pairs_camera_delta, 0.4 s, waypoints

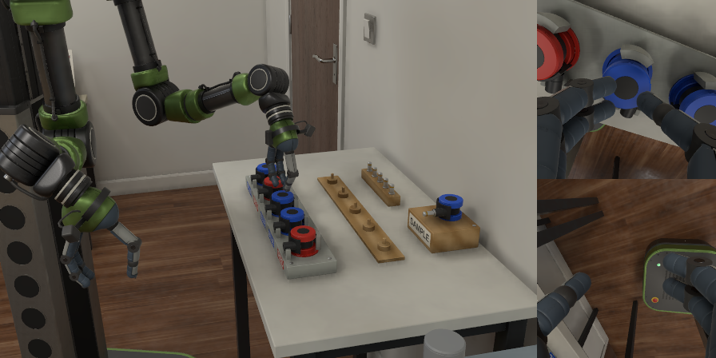R -270 157 1035, 17 91 37, -99 14 10, 62, tips 0 -40 146, 12 39 147, -12 39 146. L 35 7 1437, 2 91 41, 44 36 -82, 17, tips 0 18 146, 12 -17 147, -12 -17 147. Base. Camera 1510, -3 -92 -39

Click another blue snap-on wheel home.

R: position x=+0 y=+0 z=+0 grip=+1 thumb thumb_x=+0 thumb_y=+0 thumb_z=+0 index index_x=+0 index_y=+1 index_z=+0 middle middle_x=+0 middle_y=+0 middle_z=+0 | L: position x=+0 y=+26 z=+10 rotation rx=+0.0 ry=-0.4 rz=-0.1 grip=+1 thumb thumb_x=+0 thumb_y=+0 thumb_z=+0 index index_x=+0 index_y=+0 index_z=+0 middle middle_x=+0 middle_y=+0 middle_z=+0 | base forward=+0 left=+0 turn_left=+0.0
